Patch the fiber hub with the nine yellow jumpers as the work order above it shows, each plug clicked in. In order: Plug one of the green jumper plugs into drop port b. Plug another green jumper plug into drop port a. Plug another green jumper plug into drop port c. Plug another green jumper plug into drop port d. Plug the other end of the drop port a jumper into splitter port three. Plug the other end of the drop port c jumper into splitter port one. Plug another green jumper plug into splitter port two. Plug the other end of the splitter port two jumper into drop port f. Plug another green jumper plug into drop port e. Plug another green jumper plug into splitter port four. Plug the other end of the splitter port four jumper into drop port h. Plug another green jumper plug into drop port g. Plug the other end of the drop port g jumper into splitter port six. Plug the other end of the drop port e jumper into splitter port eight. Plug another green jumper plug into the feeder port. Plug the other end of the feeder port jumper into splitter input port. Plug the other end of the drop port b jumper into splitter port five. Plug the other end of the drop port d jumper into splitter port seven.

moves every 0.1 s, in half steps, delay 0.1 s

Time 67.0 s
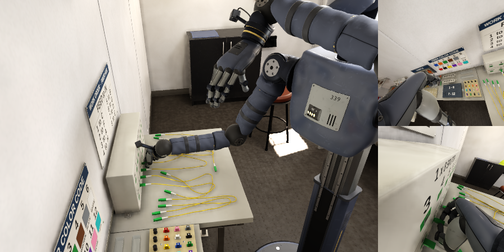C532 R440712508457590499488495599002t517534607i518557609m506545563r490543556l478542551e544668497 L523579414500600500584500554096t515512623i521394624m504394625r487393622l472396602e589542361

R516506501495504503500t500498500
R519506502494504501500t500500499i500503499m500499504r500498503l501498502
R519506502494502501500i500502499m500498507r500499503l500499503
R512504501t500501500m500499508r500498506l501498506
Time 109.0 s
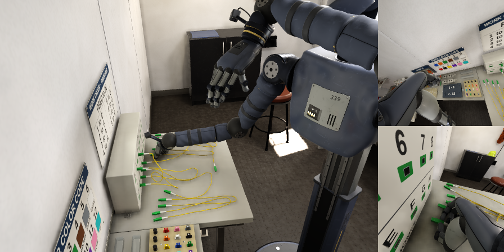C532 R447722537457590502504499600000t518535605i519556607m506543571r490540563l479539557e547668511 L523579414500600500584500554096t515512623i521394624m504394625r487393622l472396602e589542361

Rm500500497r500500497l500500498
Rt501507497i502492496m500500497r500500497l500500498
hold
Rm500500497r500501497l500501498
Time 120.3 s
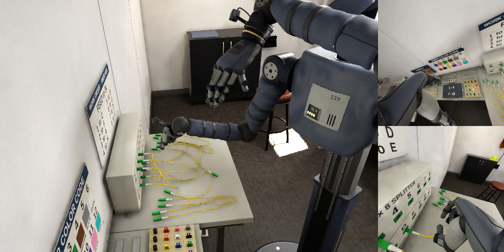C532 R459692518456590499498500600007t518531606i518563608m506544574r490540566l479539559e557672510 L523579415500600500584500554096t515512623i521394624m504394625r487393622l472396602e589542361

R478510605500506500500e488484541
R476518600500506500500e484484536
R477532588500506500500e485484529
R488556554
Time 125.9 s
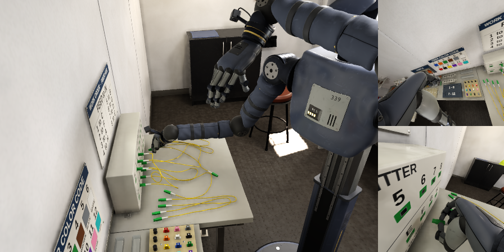C532 R444711533456590499489495599000t517536606i519556609m507545563r490542556l478542551e551668515 L523579414500600500584500554096t515512623i521394624m504394625r487393622l472396602e589542361

R488502499
hold
hold
hold
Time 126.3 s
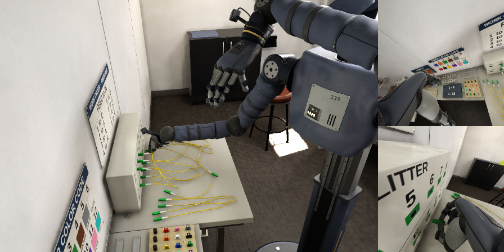C532 R442711533456590500489495599000t517536606i519556609m507545563r490542556l478542551e547667513 L523579414500600500584500554096t515512623i521394624m504394625r487393622l472396602e589542361

R498502501499502498500
R496502502499506498500
R498500501500506500500
R500498500500506500500
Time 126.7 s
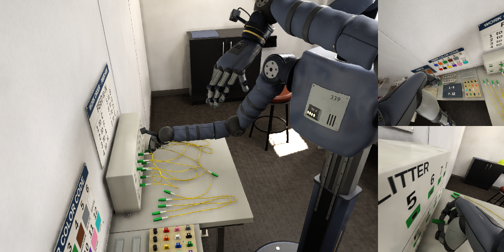C532 R441712533456590500491495599000t517536606i519556609m507545563r490542556l478542551e546667513 L523579415500600500584500554096t515512623i521394624m504394625r487393622l472396602e589542361

R500498500500508500500
R497498499500508500500
R497500499500506500500
R497502499500506500500
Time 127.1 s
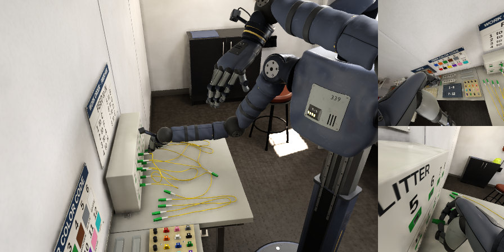C532 R441711533456590503496495600000t517536606i519556609m507545563r490542556l478542551e544666511 L523579414500600500584500554096t515512623i521394624m504394625r487393622l472396602e589542361

R498502501500508500500t504518489i504481486r500501499
R498500501500506500500
R500498500500504500500
hold
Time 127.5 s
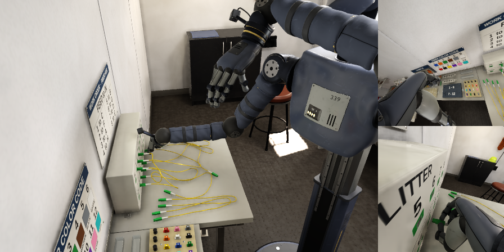C532 R440712533456590505501495600000t517536606i518556609m507545563r490543556l478542551e542666509 L523579414500600500584500554096t515512623i521394624m504394625r487393622l472396602e589542361

hold
hold
R499500498
R500500496
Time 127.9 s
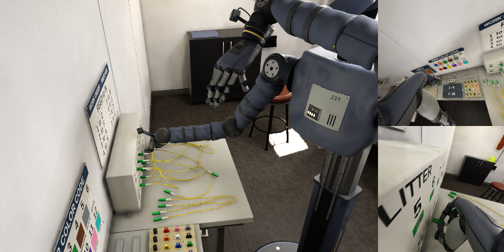C532 R440712533456590505502495600000t518536606i518556609m507545563r490543556l478542551e542665509 L523579414500600500584500554096t515512623i521394624m504394625r487393622l472396602e589542361

R498500496
R497500497
R496498500
R496498500
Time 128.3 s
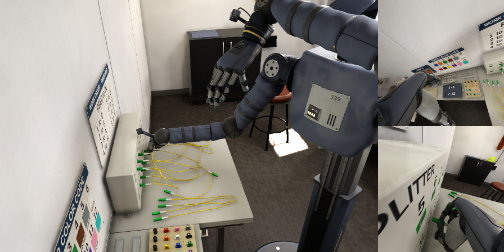C532 R440712532456590505502495600000t518536606i518556609m507545563r490543556l478542551e542665509 L523579414500600500584500554096t515512623i521394624m504394625r487393622l472396602e589542361

R493500499
R493500499
R493498499
R493498499
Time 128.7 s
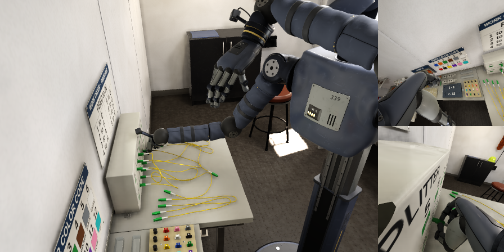C532 R438712532456590505502495600000t518536606i518556609m507545563r490543556l478542551e540665508 L523579414500600500584500554096t515512623i521394624m504394625r487393622l472396602e589542361

R491498500
R488498499
hold
hold
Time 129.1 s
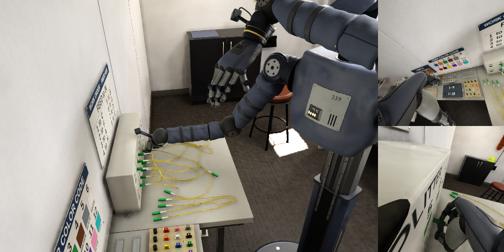C532 R438712532457590505502495600000t518536606i518556609m507545563r490543556l478542551e539664508 L524579415500600500584500554096t515512623i521394624m504394625r487393622l472396602e589542361

hold
hold
R491498500496498502500
R490496502492498502500
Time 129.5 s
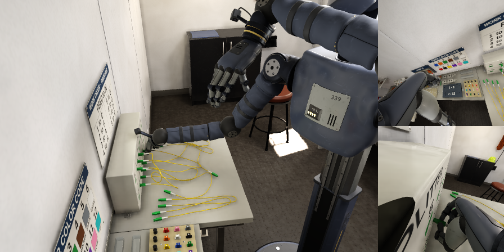C532 R438712532457590505502496600000t518536606i518556609m507545563r490543556l478542551e539664508 L523579414500600500584500554096t515512623i521394624m504394625r487393622l472396602e589542361

R490498502491500500500
R490500502494500501500
R491500500504500500500
R490502498515500500500
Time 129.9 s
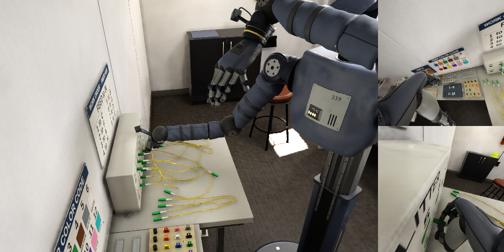C532 R438712533456590501502500600000t517536606i518556609m507545563r490543556l478542551e539664508 L524579414500600500584500554096t515512623i521394624m504394625r487393622l472396602e589542361

R491500495518500501500
R490498493513500500500
R490500498500498500500
R489500501489498501500
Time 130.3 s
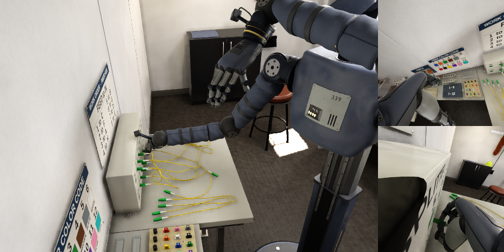C532 R438712532457590510502490599000t518536606i518556609m507545563r490543556l478542551e538664507 L523579414500600500584500554096t515512623i521394624m504394625r487393622l472396602e589542361

R492500502489500501500
hold
hold
R493496499496500500500
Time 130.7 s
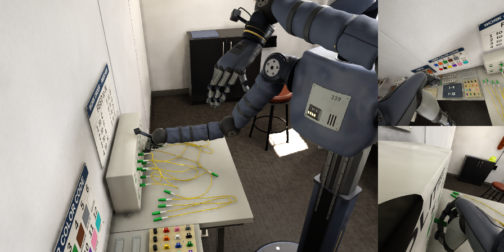C532 R437712532456590505502496600000t518536606i518556609m507545563r490543556l478542551e538664507 L523579414500600500584500554096t515512623i521394624m504394625r487393622l472396602e589542361

R493494499489500501500
R492496502487500501500
R492500502491498500500
R494504501506500499500
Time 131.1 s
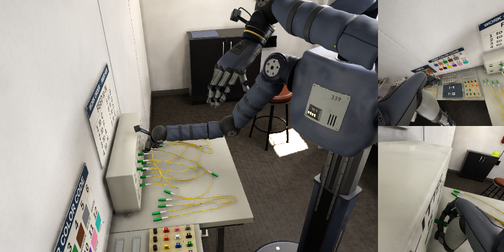C532 R437712532456590498502503600000t518536606i518556609m507545563r490543556l478542551e538664508 L523579414500600500584500554096t515512623i521394624m504394625r487393622l472396602e589542361

R495504498522500501500
R495502494524500500500
R495500494518500501500
R495500498500500500500
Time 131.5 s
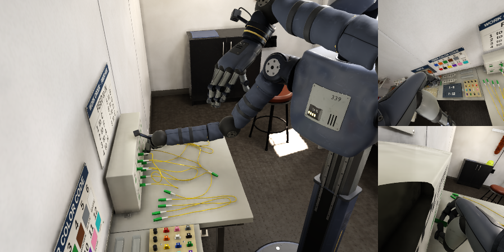C532 R437712532456589510502489599000t518536606i518556609m507545563r490543556l478542551e538664507 L523579414500600500584500554096t515512623i521394624m504394625r487393622l472396602e589542361

R494500501487498500500
R495500503487498501500
hold
hold
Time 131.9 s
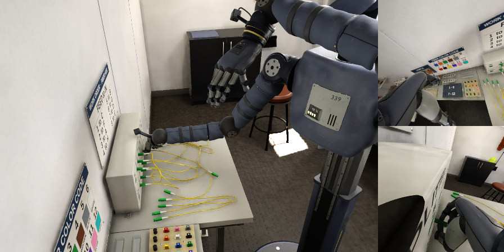C532 R437712532456590505501495600000t518535606i519556609m507545563r490543556l478542551e538664507 L523579414500600500584500554096t515512623i521394624m504394625r487393622l472396602e589542361

R498500501499500498500t501514492i503485489
R503498501t500505498i501494497
R503500501t500499500i500501500
R504502500t500497500i499502500
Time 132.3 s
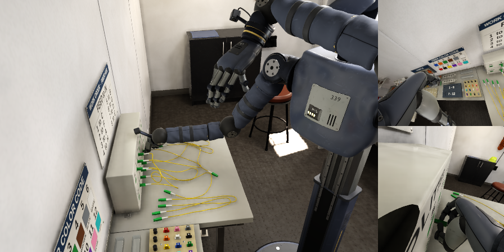C532 R437711532456590505501495600000t518535606i519556609m507545563r490543556l478542551e539664507 L523579414500600500584500554096t515512623i521394624m504394625r487393622l472396602e589542361

R509504500498494501500t500496501i499504500
R516506501496488500500t500496501
R521506503493486499500t500498500i499504500m500500502r500499501l500499501
R521506501494488501500t500501499i500503499m500499506r500499502
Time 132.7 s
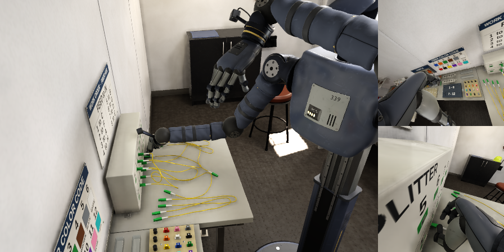C532 R439713532456590500495498600006t518531607i518559609m507545563r490543556l478542551e542665509 L523579414500600500584500554096t515512623i521394624m504394625r487393622l472396602e589542361

R513504500m500498507r500498506l501498505
R504502500500498500500i500500499m500499507r500499504l501499504e505500511
R500500500500498500500m500500506l501499506
Rt499504500i500496500m500501505r500499506l500499505
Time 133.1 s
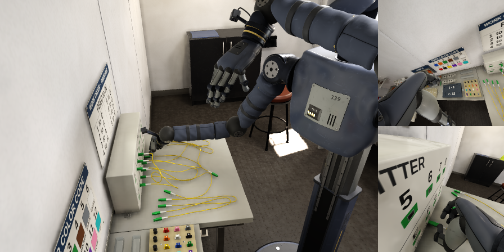C532 R442713532456590496491499600005t518532606i518562608m507543570r490541561l478540555e546667512 L523579414500600500584500554096t515512623i521394624m504394625r487393622l472396602e589542361

Rt500505500i501495500
Rt500504500i501495500
Rt500502500i501495500
Ri500495500l501500500
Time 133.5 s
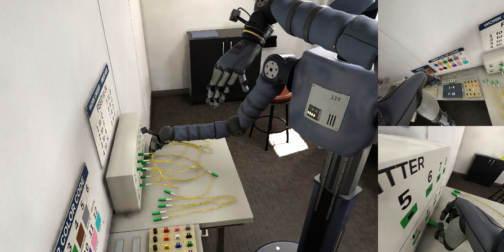C532 R442713533456590496491500600000t518537606i519557608m507544574r490540566l478539560e546667513 L523579414500600500584500554096t515512623i521394624m504394625r487393622l472396602e589542361

Rt500501500i500495500
Rt500502500
Rt500504500
Rt500504500
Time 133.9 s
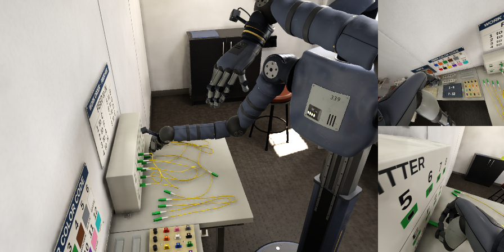C532 R442713532456590496491500600000t518538606i519552608m507544574r490540566l479539560e546667513 L523579414500600500584500554096t515512623i521394624m504394625r487393622l472396602e589542361

R497498499t500504500
R493498499t500502498i500497498m500500499r500500499l500500499
R490498498i501496498m500500497r500500497l500500498
R489500496l500500497
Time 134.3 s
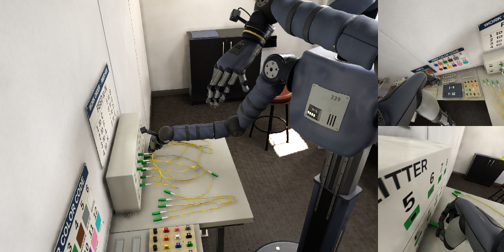C532 R441713532456590496491500600000t517540606i519552608m507544574r490540566l479539559e546666512 L523579414500600500584500554096t515512623i521394624m504394625r487393622l472396602e589542361

R489500496m500500497r500500497
R489498496m500500497r500501498l500501498
R489498496m500500497r500501498
R491498495l500501499
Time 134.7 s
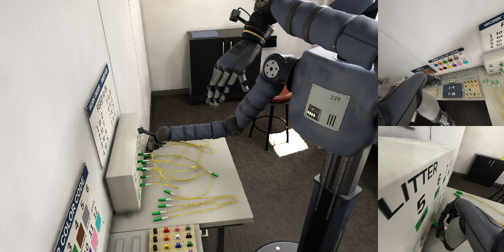C532 R438713531456590496491500600000t517540606i520551608m507544570r490540562l478540556e543665511 L523579414500600500584500554096t515512623i521394624m504394625r487393622l472396602e589542361

Rr500501498
hold
R500500500i500498499l501500499
hold
R503500501t500502499i500499499
R520498504t500500499i500501499m500500501r500500502l500500501
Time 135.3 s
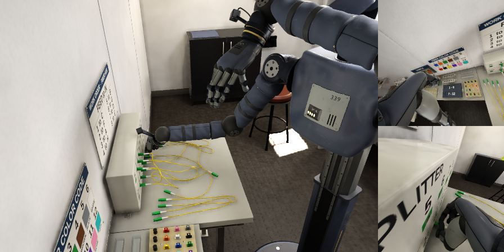C532 R437713531456590496491500600000t517539606i519551608m507544569r490541560l479540555e542665511 L523579414500600500584500554096t515512623i521394624m504394625r487393622l472396602e589542361

R536496507t501498500i500504500m500500502r500499503l500499502
R543496511t500491500i498512500m499501503r500498504l500499504
R540498515t500491501i498512500m499500502l500499504
R522500510m500500502r500500502l500500502
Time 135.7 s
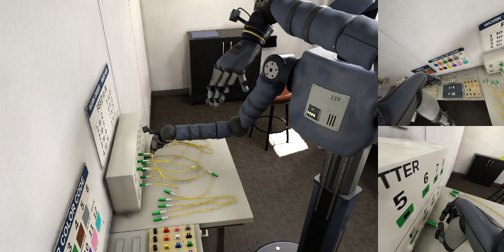C532 R445712533456590496491500600001t518535606i518558608m506544571r490540564l479539558e548668513 L523579414500600500584500554096t515512623i521394624m504394625r487393622l472396602e589542361

R505500502m500500502r500500502l500500501
Rm500500502r500501501
hold
R499500503
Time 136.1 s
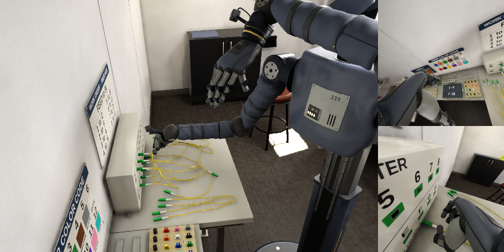C532 R446712534456590496491500600009t517530607i518565608m506544573r490540566l478539559e551668514 L523579414500600500584500554096t515512623i521394624m504394625r487393622l472396602e589542361

R499498521m500499501r500500501
R498498538
R496500548m500500501
R495500551
